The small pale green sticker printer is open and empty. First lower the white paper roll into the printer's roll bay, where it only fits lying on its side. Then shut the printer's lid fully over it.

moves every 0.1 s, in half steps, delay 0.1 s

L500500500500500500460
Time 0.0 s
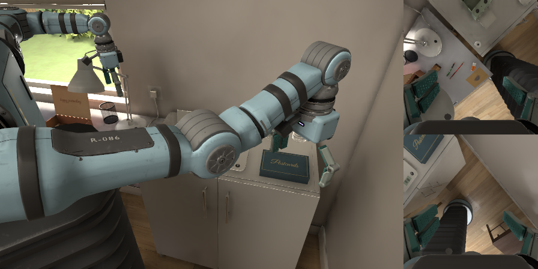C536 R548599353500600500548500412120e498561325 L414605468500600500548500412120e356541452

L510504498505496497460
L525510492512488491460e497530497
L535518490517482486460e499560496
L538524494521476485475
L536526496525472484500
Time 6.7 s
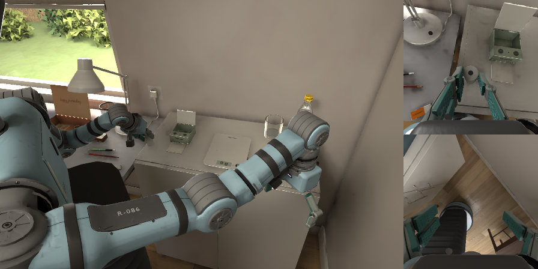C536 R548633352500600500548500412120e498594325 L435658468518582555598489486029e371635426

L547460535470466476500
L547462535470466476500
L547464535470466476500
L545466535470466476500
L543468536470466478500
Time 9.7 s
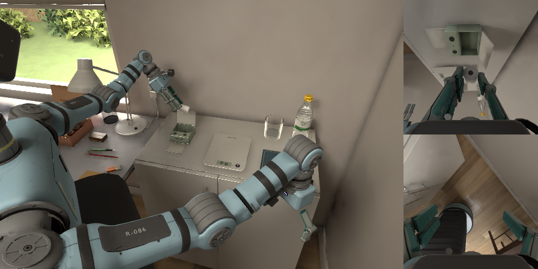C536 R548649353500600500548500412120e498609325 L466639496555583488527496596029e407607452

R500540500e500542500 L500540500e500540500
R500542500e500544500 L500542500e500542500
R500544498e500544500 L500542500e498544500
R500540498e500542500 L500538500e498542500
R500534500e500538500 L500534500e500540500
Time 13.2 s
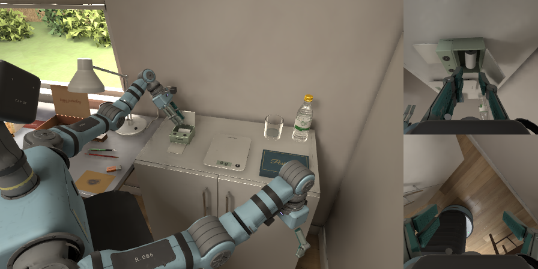C536 R548666352500600500548500412120e498627325 L466656496555583487528496596032e408625452

hold
hold
L509480512511500495468
L519458529523500491500
L525452539532498487500
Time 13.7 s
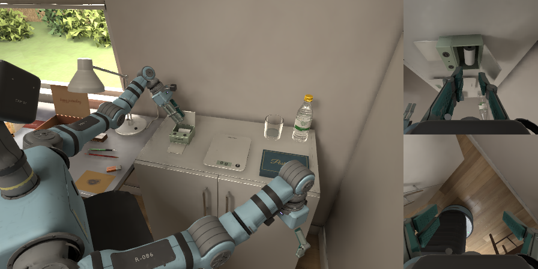C536 R548666353500600500548500412120e498627325 L467653497556582490528493596032e409624452

L527458547536498486500
L527476549536498488500
L525494548535496490500
L523518538531496493500
L518534525525498494500
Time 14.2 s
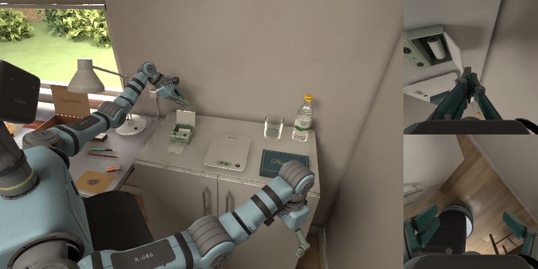C536 R548666352500600500548500412120e498627325 L474645509564576515525462589000e410623452

L510540508516498497500
L503534493508498498500
L494514475
L488496456
L483492440
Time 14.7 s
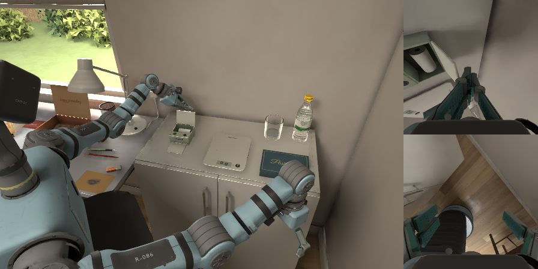C536 R548666353500600500548500412120e498627325 L476652510565572525522450584000e406634450

L480500431
L480518429
L484534438
L488544454
L492544471
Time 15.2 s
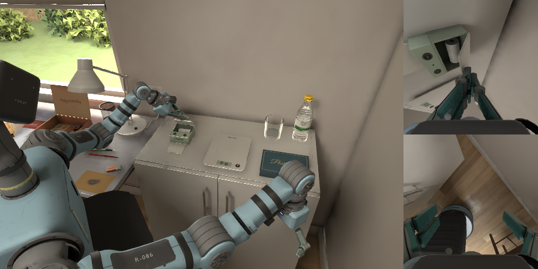C536 R548666352500600500548500412120e498627325 L471655493565571527522449583000e392645448

L495534487
L499522494
L500514498
L500510498
hold
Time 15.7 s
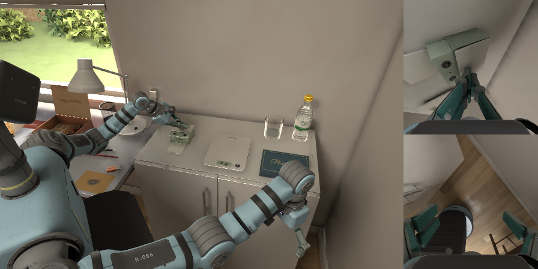C536 R548666353500600500548500412120e498627325 L470663489565572525522450584000e388649446

hold
hold
L497480497
L492456492500500500540
L484438485500502500540
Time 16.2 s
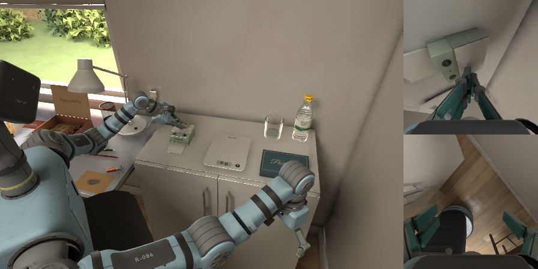C536 R548666353500600500548500412120e498627325 L470660488565572525523450584000e387649446

L478432476500502500540
L475434471500500500540
L475444469498500500540
L477456472498500500540
L484470481498502500540
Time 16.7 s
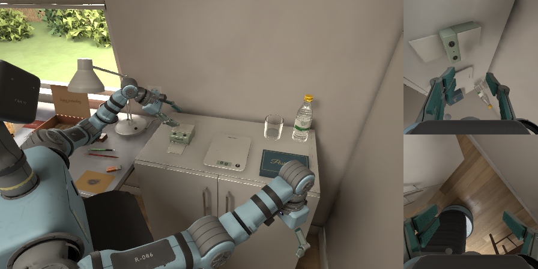C536 R548666352500600500548500412120e498627325 L464644481565571526522450584072e382641450

L492484490500502500538
hold
L500498500
hold
hold
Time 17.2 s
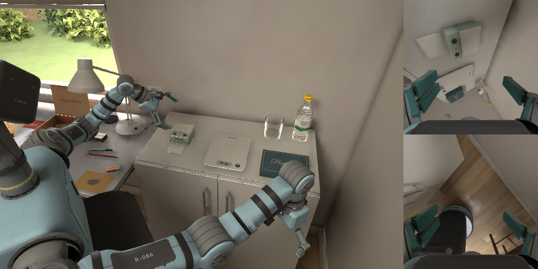C536 R548666352500600500548500412120e498627325 L462641479565571525523450583120e380638452

hold
hold
hold
hold
hold
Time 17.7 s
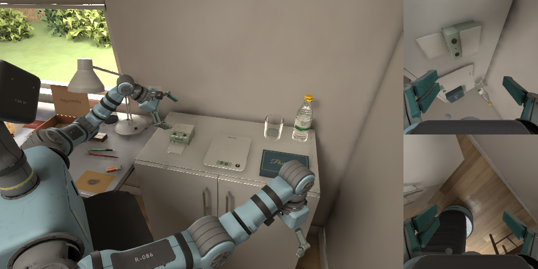C536 R548666353500600500548500412120e498627325 L462641479565571525523450583120e380638452

hold
hold
hold
hold
hold
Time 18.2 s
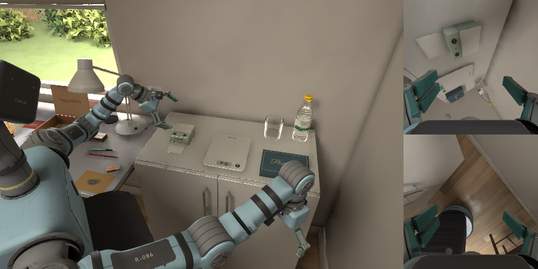C536 R548666353500600500548500412120e498627325 L462641479565571525523450583120e380638452

done
